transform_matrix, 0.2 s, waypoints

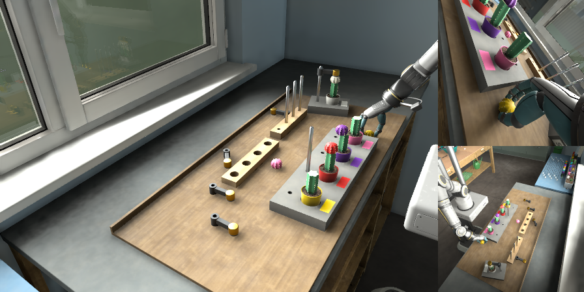R 356 -223 25, 0 -1 -100, 87 50 -1, 26, tips 13 20 104, 20 59 105, 5 59 105. Base. Camera 149 877 615, 51 -69 -52, -82 -57 -5
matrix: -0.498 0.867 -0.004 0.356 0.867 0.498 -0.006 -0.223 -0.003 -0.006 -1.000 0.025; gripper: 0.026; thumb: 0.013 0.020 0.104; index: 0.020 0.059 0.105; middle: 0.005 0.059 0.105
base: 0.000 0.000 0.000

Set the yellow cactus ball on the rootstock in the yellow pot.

matrix: -0.498 0.867 -0.004 0.356 0.867 0.498 -0.006 -0.222 -0.003 -0.007 -1.000 0.025; gripper: 0.012; thumb: 0.013 0.031 0.102; index: 0.019 0.055 0.104; middle: 0.005 0.055 0.104
